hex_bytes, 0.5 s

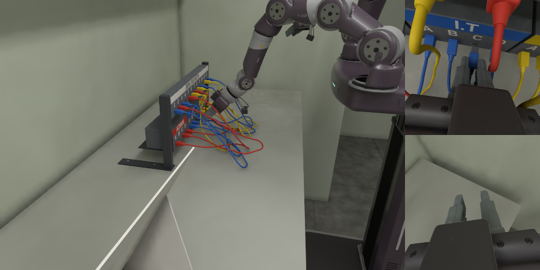R 434 209 1667, -36 52 77, 91 0 42, 27. L 8 472 1212, -66 73 18, 26 0 96, 14. Base. Camera 563, 0 41 91, 100 1 0

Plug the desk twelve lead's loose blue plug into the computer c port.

7FF8047FA800800800B7785C8038597FA8067FAFF0800800800
